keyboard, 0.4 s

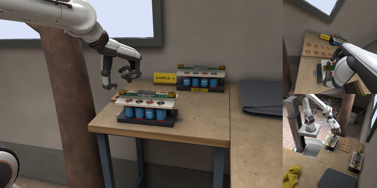R -88 318 825, 1 100 5, 75 -4 66, 28, tips 23 32 155, 24 101 156, 9 61 105, -14 57 93, -31 56 84. Base. Camera 438, -3 39 92, 100 7 0

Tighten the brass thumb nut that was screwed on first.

> d21 r48 s12 i8 q4 j9
